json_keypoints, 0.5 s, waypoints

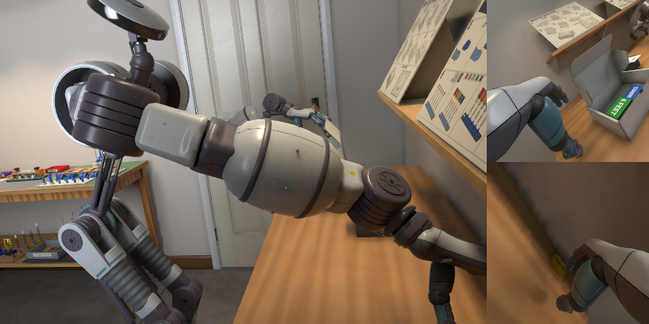R 894 -607 68, 10 -50 -86, 99 6 8, 66, tips 21 15 153, 30 101 155, 6 101 155. L 612 447 178, 38 -18 -91, -82 39 -42, 99, tips 21 2 153, 30 -117 155, 6 -118 155. Base. Camera 706 -1168 495, -24 94 -23, 97 22 -13
{"right": {"points": [881.8, -547.5, 171.1, 851.3, -609.9, 64.3, 936.6, -604.6, 71.2], "thumb": [21.2, 14.7, 153.5], "index": [30.3, 100.5, 155.0], "middle": [5.6, 101.1, 154.9]}, "left": {"points": [566.7, 468.4, 286.9, 563.2, 470.3, 153.0, 661.1, 423.9, 202.9], "thumb": [21.3, 2.0, 153.2], "index": [30.1, -117.4, 154.8], "middle": [5.9, -117.9, 154.6]}, "base": [0.0, 0.0, 0.000]}

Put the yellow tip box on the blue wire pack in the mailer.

{"right": {"points": [935.9, -549.8, 149.9, 905.4, -612.3, 43.1, 990.7, -606.9, 50.0], "thumb": [21.1, 14.8, 153.5], "index": [30.2, 100.6, 155.0]}, "left": {"points": [566.7, 468.3, 287.0, 563.1, 470.2, 153.0, 661.1, 423.8, 203.0], "thumb": [21.5, 2.1, 153.6], "index": [30.1, -117.6, 154.7], "middle": [5.9, -117.7, 154.6]}, "base": [-0.1, 0.1, 0.000]}
